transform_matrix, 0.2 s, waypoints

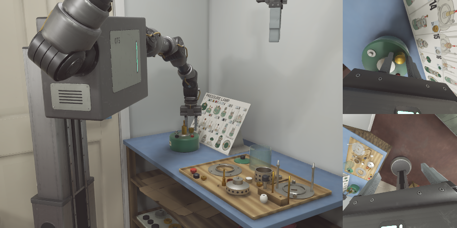R 555 -103 607, 0 0 -100, 0 -100 0, 110. L 121 849 97, 0 0 -100, 99 17 0, 36. Base. Camera 580 -1041 639, -28 93 -23, 96 28 -2
right matrix: 1.000 0.000 -0.001 0.555 0.000 -1.000 0.000 -0.103 -0.001 0.000 -1.000 0.607; gripper: 0.110
left matrix: -0.166 0.986 0.004 0.121 0.986 0.166 0.001 0.849 0.000 0.004 -1.000 0.097; gripper: 0.036
base: 0.000 0.000 0.000

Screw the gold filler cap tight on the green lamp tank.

right matrix: 1.000 0.000 0.000 0.555 0.000 -1.000 0.000 -0.103 0.000 0.000 -1.000 0.607
left matrix: -0.631 0.776 -0.001 0.121 0.776 0.631 0.003 0.848 0.003 0.001 -1.000 0.096
